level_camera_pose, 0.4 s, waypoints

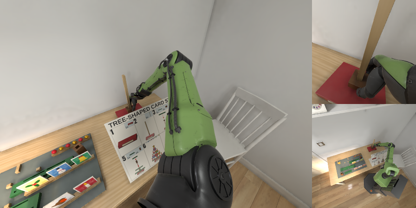R -186 512 596, -26 95 -19, -56 1 83, 45, tips 15 16 124, 24 76 125, 6 76 126, -11 43 56. Base. Head -60 39. Camera 578, 0 63 78, 100 0 0
R454628399474595481444501583045t500500500i500500500m500500500r500500500 B500500500 E500500

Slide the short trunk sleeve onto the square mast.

R453631399473594481444501583030t501522496i499489498m500490498
